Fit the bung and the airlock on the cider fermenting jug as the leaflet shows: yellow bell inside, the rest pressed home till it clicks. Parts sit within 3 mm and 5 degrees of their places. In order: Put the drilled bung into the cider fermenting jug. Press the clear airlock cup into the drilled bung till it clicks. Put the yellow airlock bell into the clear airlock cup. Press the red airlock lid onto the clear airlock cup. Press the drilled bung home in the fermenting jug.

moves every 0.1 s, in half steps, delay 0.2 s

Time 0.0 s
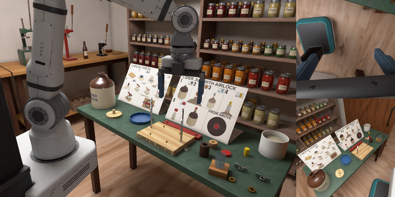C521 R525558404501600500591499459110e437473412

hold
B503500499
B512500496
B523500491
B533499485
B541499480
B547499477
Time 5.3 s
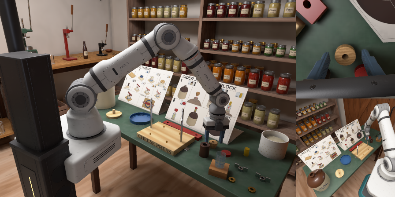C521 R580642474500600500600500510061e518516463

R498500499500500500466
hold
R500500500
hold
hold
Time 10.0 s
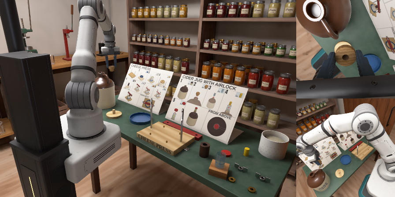C521 R435573597500600499594500534039e435489508

R439492552
R457498537
R471504524
hold
R497502503
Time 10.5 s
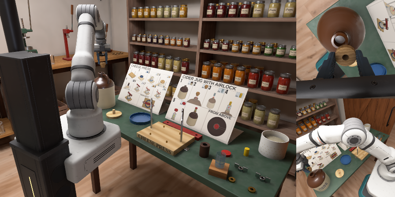C521 R421571608500600499594500534039e429497517

R500498500
hold
R498500499501498498500
R494508498502494494500
R489516496501490490500
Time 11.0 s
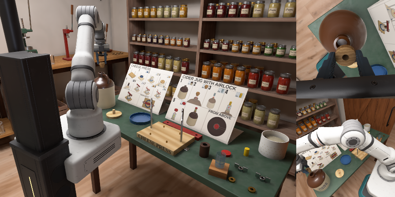C521 R420572609500600500594500534039e429498518

R487528496501490490500
R487534496499490489500
R492532498500488485500
R494524498500486485500
R496518499501490490500
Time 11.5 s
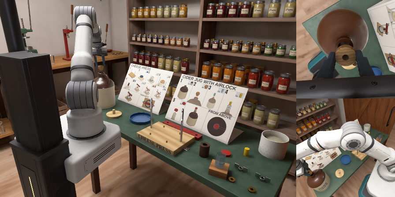C521 R417578608509600501590491542039e425499518

R502512501501498496500
R502508501501512498500
R500506500502522501500
R498504499504528501500
R499504497505530504500
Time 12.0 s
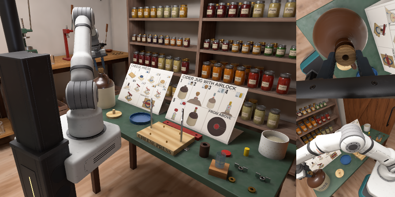C521 R417582608514599501591486539039e423500519

R501504498504530508500
R503504499501528515500
R502504501500524519500
R502502501498520518500
R502500501499512510500
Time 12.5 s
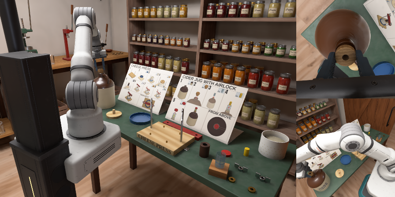C521 R417583608505600501599495515039e426499519

R500500500501504504500
hold
R501498498500500500500
hold
R500500500
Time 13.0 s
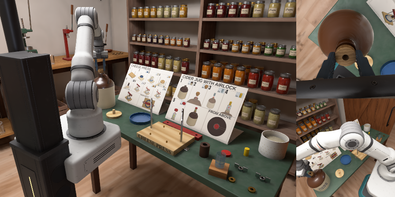C521 R417583608500600500600500510039e427499519

hold
R500504500
R500508500
R501510498
R501508498
R500510500
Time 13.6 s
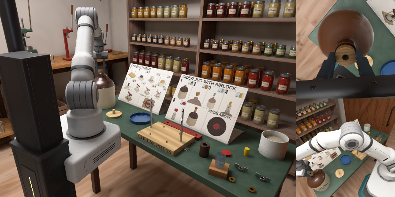C521 R417584608500600500600500510039e427499519

R500514500
R500516500
R500520500
R500522500
R500526500
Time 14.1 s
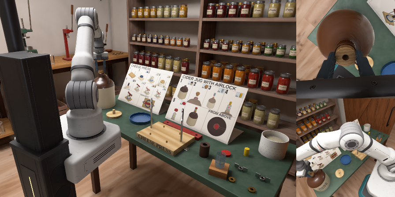C521 R418585608500600501600500510039e427500520

hold
hold
hold
R501516498
R501510498
R501506498
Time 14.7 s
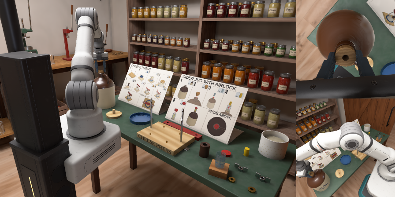C521 R418585608500600501600500510039e427500520

R501502498
R501498498
R501496498
R501494498
R500492500
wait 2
R500496500
R500498500500500500518
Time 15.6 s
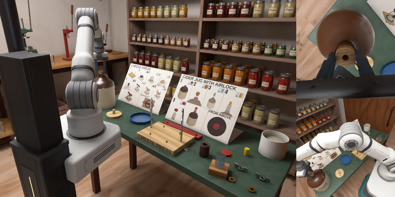C521 R418585608500600500600500510039e427500520

hold
hold
hold
hold
hold
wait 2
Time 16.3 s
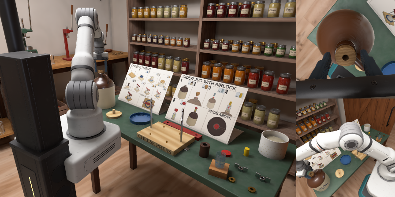C521 R418585608500600500600500510057e427500520

R501484498
R501466496
R514456483
R527464467
R547474444
R564482426
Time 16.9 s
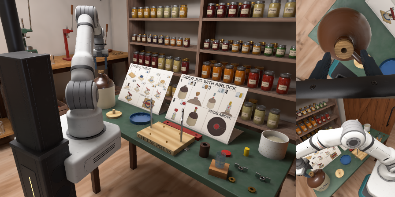C521 R420578605500600500600500510057e429496515

R573488416
R574494412
R574498412
R574500412
R574500412
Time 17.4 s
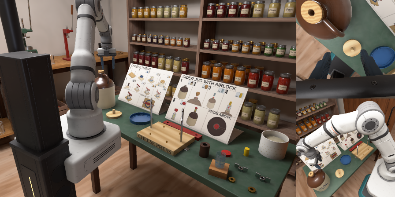C521 R438576585500600501600500510057e436483498

R574502412
R574502412
R574502412
R574502414
R574504412
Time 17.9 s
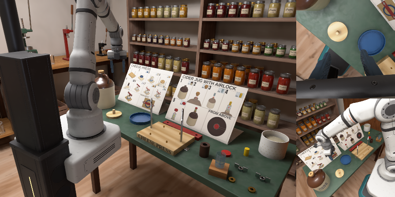C521 R457576562500600501600500510057e441476481

R574506412
R574506412
R574506414
R576506415
R576506413
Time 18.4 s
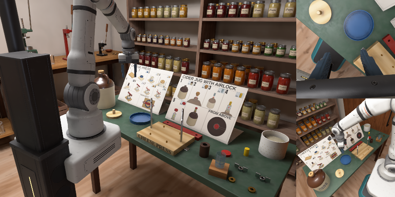C521 R476578540500600501600500510057e443472467

R576506413
R574506412
R574506414498500499500
R576508415
R576510415
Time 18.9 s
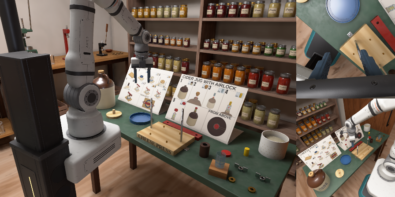C521 R496580518500600501600500510057e444471459

R576510413500500500500
R576510413
R576510413
R576512415
R576512415
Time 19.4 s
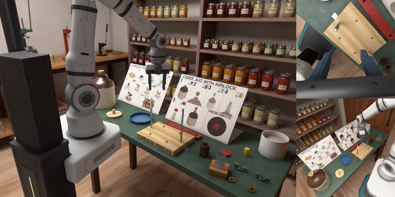C521 R515582496500600501600500510057e449472457

R578514414
R578516414
R576518413498500499500
R576520415
R577520416
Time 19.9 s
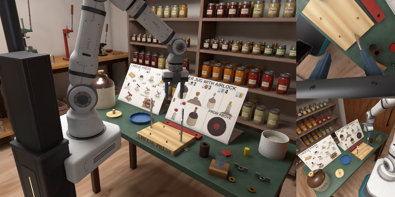C521 R534586474500600501600500510057e460474455

R577524416
R577526416
R576530415
R575532417
R574538419
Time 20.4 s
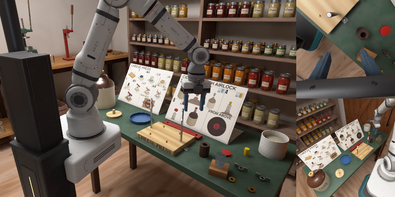C521 R553592453500600500600500510057e477480450

R574544421
R568554425
R559562433
R546564449
R532562466
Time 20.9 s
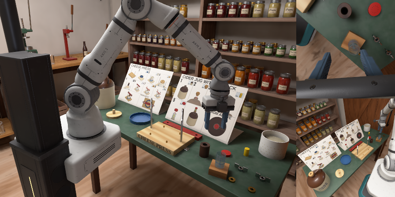C521 R570604433500600500600500510057e495491442

R518550483
R509538492
R503520499
hold
hold
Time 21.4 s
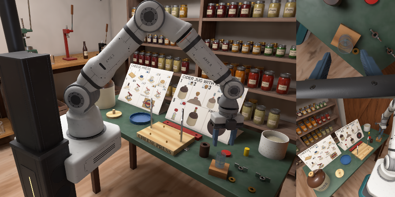C521 R574616428500600500600500510057e503498439

R499514502
R497532501
R497552501
R498562499
R500560500
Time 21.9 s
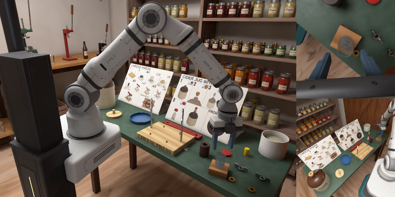C521 R574621429500600500600500510057e506501438

R500552500
R500538500
R500528500
R500514500
hold
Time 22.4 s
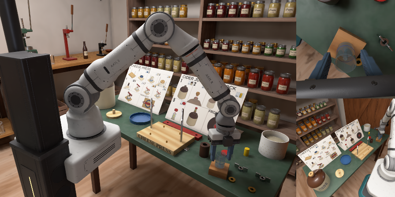C521 R574634429500600500600500510057e511507438

hold
R500498500500500500467
hold
R500500500
hold
hold
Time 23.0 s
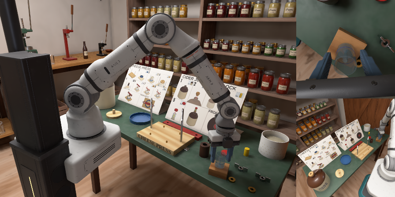C521 R574634429500600500600500510046e512507438

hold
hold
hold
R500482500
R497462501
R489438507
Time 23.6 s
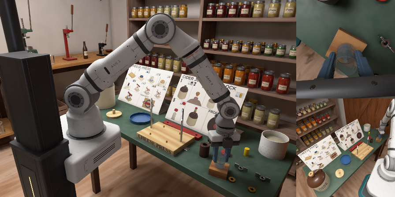C521 R574633429500600500600500510037e511507438

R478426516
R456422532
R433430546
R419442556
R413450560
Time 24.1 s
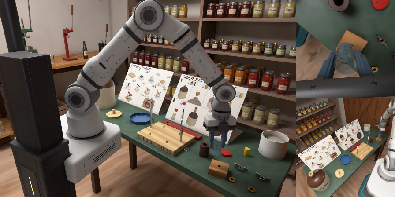C521 R566616435501600500600499510037e498493442

R411458562
R408462563
R408466565
R409468567
R407470567
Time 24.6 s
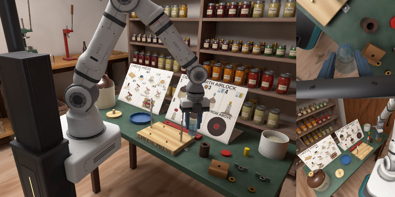C521 R543605450501600500600499510037e478480449

R408472565
R408474565
R407474567
R408474569
R410474572
